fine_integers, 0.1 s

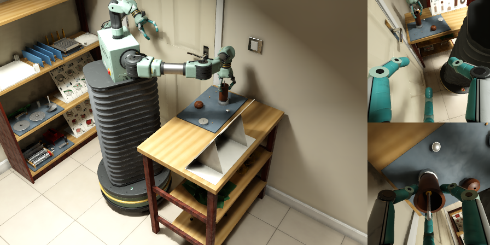R 580 -261 945, -2 0 -100, -86 51 2, 49, tips 0 -32 146, 29 17 146, -27 15 146. L 302 276 1131, 26 -72 -64, -79 -54 29, 90, tips 0 53 147, 46 -26 147, -46 -26 147. Base. Camera -384 -1853 2183, 31 71 -63, 91 -41 -2
57992,-26111,94547,15511,-27134,-129,4897,0,-3218,14613,2940,1709,14580,-2720,1542,14613,30157,27604,113063,21889,-9797,7813,8982,0,5317,14687,4586,-2636,14688,-4574,-2611,14691,0,0,0

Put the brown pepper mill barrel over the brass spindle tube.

58202,-26133,94479,15511,-27136,-131,3435,0,-1516,14003,899,459,13779,-754,284,13786,30163,27592,113063,21896,-9806,7815,8989,0,5315,14606,4616,-2666,14710,-4600,-2609,14715,15,5,-1
